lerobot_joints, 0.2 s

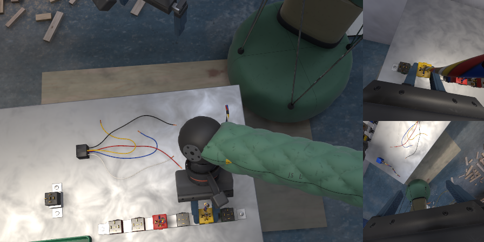R joints 116 59 -93 124 -69 98 -114, 589 -255 309, 0 0 -100, 0 -100 0, 110. L joints 103 20 -113 101 64 -89 122, 832 21 77, 49 38 -78, 61 -79 0, 29. Torso joints 556. Camera 893 4 961, -23 -15 -96, -53 85 -1
{"right_j1.pos": 115.7, "right_j2.pos": 59.3, "right_j3.pos": -93.1, "right_j4.pos": 124.2, "right_j5.pos": -68.7, "right_j6.pos": 98.2, "right_j7.pos": -113.9, "right_grip.pos": 100, "left_j1.pos": 103.1, "left_j2.pos": 20.0, "left_j3.pos": -112.6, "left_j4.pos": 101.1, "left_j5.pos": 64.4, "left_j6.pos": -88.8, "left_j7.pos": 121.6, "left_grip.pos": 27, "t1.pos": 555.7}

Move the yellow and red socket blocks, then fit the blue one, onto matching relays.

{"right_j1.pos": 115.7, "right_j2.pos": 59.2, "right_j3.pos": -93.1, "right_j4.pos": 124.2, "right_j5.pos": -68.7, "right_j6.pos": 98.2, "right_j7.pos": -113.8, "right_grip.pos": 100, "left_j1.pos": 102.8, "left_j2.pos": 20.0, "left_j3.pos": -112.7, "left_j4.pos": 101.0, "left_j5.pos": 64.2, "left_j6.pos": -88.7, "left_j7.pos": 121.7, "left_grip.pos": 0, "t1.pos": 555.7}
